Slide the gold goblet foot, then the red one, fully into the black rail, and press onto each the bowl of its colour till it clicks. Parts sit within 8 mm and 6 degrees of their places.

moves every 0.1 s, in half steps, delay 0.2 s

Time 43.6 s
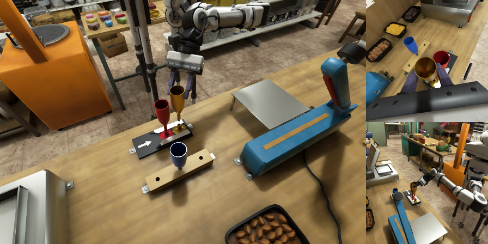C551 R491595351475569432406500535045e573572449

R500526500
R500522500
R500518500
R500516500
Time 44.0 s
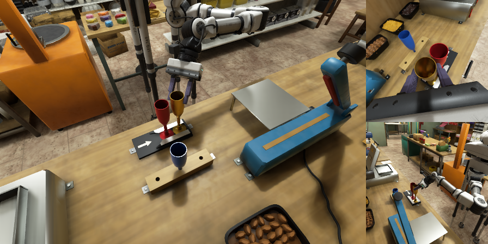C551 R491602352475569432406500535045e574576450

hold
hold
R500504500
hold
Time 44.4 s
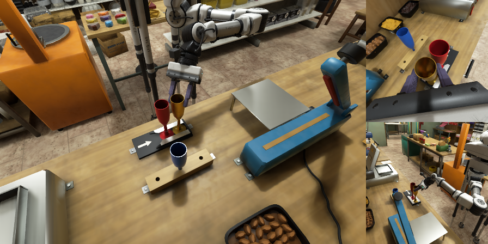C551 R491604352475569432406500535045e574577450

hold
R500510500
R500516500
R500522500
R500526498
R500526498
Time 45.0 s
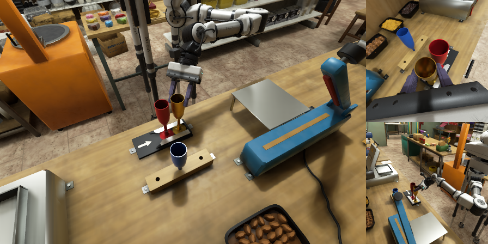C551 R491604353475568431406500535045e574578450

hold
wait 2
R500516496
R500508496
R500498496
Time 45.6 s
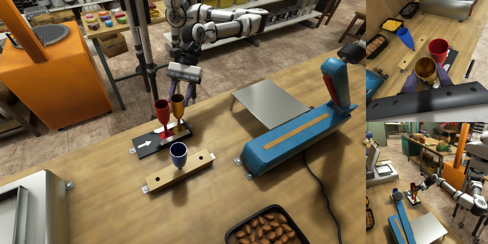C551 R491605353475567431406501535045e574579451

R500490498
hold
hold
R500494500
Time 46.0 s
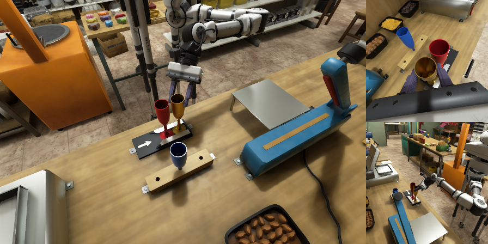C551 R491604352475569432406500535045e574577450

hold
R500498500
R500502502498500500513
R500504502
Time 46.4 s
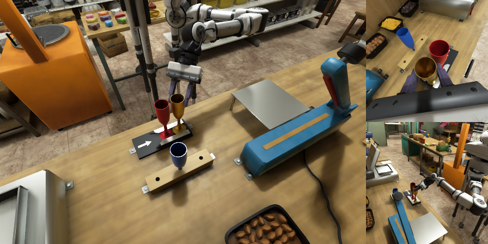C551 R491604352475569432406500535045e574577450

R500504502500500500500
hold
hold
hold
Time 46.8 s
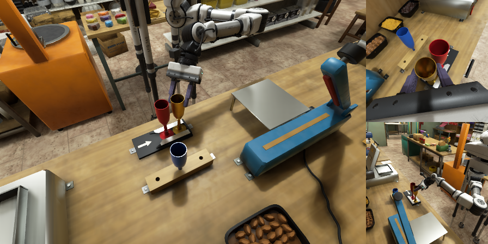C551 R491604352475569432406500535053e574577450

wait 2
R503492508
R507480520
R515458537
R520440551500500500515
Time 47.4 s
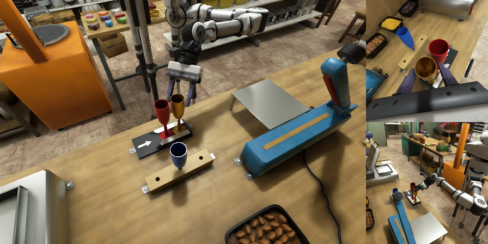C551 R491603353475569432406500535058e574577450

R520418553
R519404547500500500528
R515400537
R512408531500500500527
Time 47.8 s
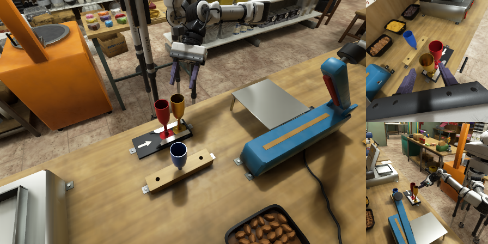C551 R495590363475569432406500535058e577572458

R508432522
R507458514
R502480506
hold
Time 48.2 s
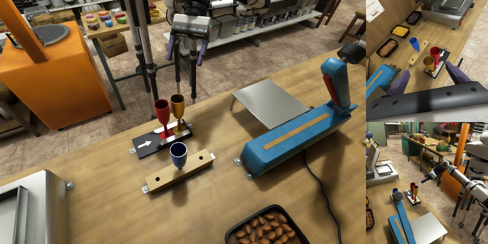C551 R497574369475569432406501535090e577563464

hold
hold
hold
hold
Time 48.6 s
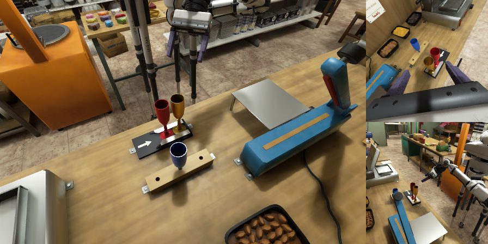C551 R497572369475569432406501535090e577562464

hold
hold
hold
hold
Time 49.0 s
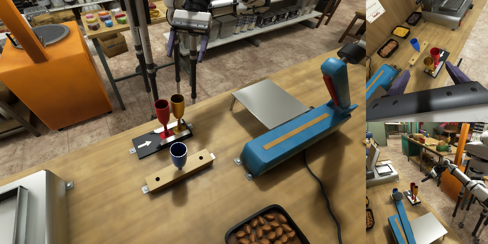C551 R497572369475569432406501535090e577562464

hold
hold
hold
hold
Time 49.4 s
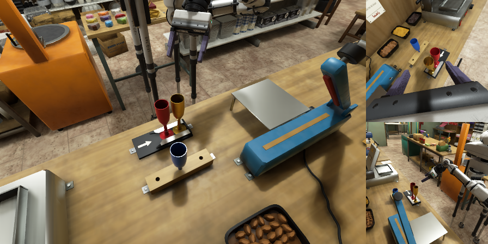C551 R497572369475569432406501535090e577562464

done
